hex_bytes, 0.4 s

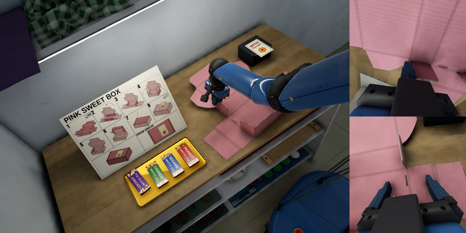R 259 907 781, -36 82 44, 77 0 63, 93. L 10 871 729, -11 98 14, 62 18 -77, 0. Base. Camera 927, -15 78 61, 98 19 0

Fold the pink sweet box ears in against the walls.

80080080080080080000E8079226A88B67F6801FFB800800800
